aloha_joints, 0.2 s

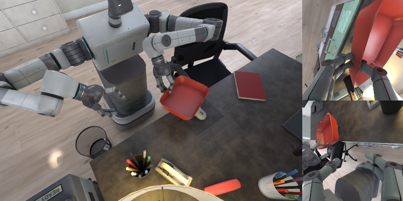R joints 142 79 -102 116 -56 69 -59, 543 -206 962, 21 60 -77, 14 -80 -59, 59, tips 0 -39 145, 12 38 146, -12 38 146. L joints 117 35 -75 122 -115 98 105, 563 51 884, 59 -3 -80, 74 40 54, 0, tips 0 9 145, 12 -6 146, -12 -6 145. Torso joints 67. Camera 918 -262 1489, -49 29 -83, 55 83 -4
[2.049, 0.615, -1.304, 2.134, -1.999, 1.711, 1.830, 0.00, 0.000, 0.009, 0.145, 0.012, -0.006, 0.146, -0.012, -0.006, 0.145, 2.487, 1.387, -1.778, 2.026, -0.972, 1.212, -1.022, 0.47, 0.000, -0.039, 0.145, 0.012, 0.038, 0.146, -0.012, 0.038, 0.146, 0.067]

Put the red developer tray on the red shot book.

[2.046, 0.680, -1.312, 2.058, -2.032, 1.761, 1.873, 0.00, 0.000, -0.012, 0.133, 0.012, 0.011, 0.138, -0.012, 0.008, 0.138, 2.487, 1.393, -1.775, 2.025, -0.969, 1.223, -1.026, 0.48, 0.000, -0.039, 0.145, 0.012, 0.037, 0.146, -0.012, 0.038, 0.146, 0.067]
